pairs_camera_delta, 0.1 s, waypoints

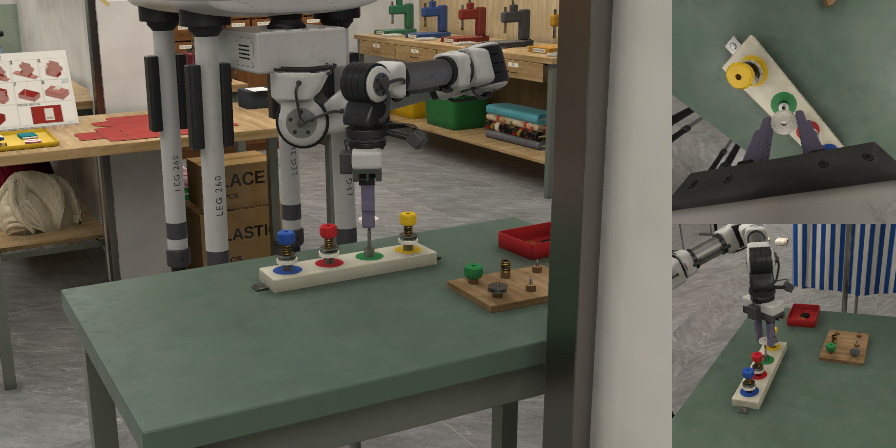R 54 -12 1557, 3 96 26, -4 26 -96, 33. Base. Camera 500, -3 -96 -27

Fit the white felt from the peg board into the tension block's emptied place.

position x=+0 y=+6 z=+2 rotation rx=+0.0 ry=-0.6 rz=-0.1 grip=-5 | base forward=+0 left=+0 turn_left=+0.0
